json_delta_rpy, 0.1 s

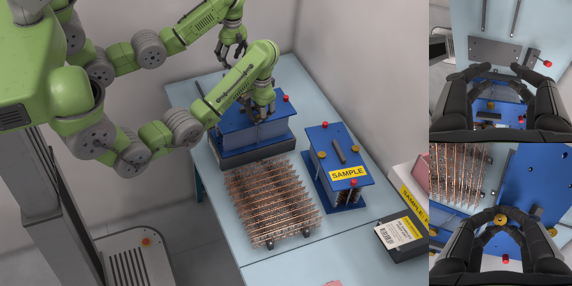R 594 -34 201, 0 0 -100, -34 94 0, 0, tips 19 -6 147, 18 4 146, -18 6 146, -18 -2 146. L 600 219 236, 0 -1 -100, 99 16 0, 32, tips 19 24 147, 18 -24 146, -18 -24 146, -18 23 147. Base. Camera 147 -971 1278, 20 62 -76, 94 -33 -3

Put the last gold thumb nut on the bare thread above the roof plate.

{"right": {"position": {"x": -0.1, "y": 0.5, "z": -0.2}, "rotation": {"roll": 0.0, "pitch": 0.0, "yaw": -12.4}, "ring": {"ring_x": 0.0, "ring_y": 0.2, "ring_z": 1.0}}, "left": {"position": {"x": 0.4, "y": 0.2, "z": -0.2}}}
